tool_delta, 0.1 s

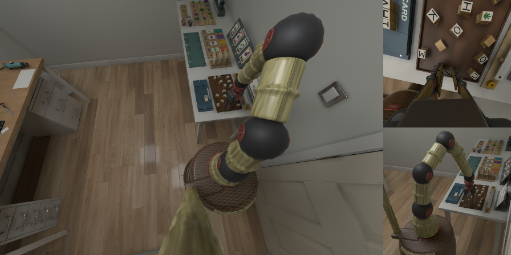R 280 835 502, 0 100 1, 91 -1 42, 21. Base. Camera 869, 0 93 37, 100 0 0

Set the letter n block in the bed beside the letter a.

R500501495500500500490 B500500500
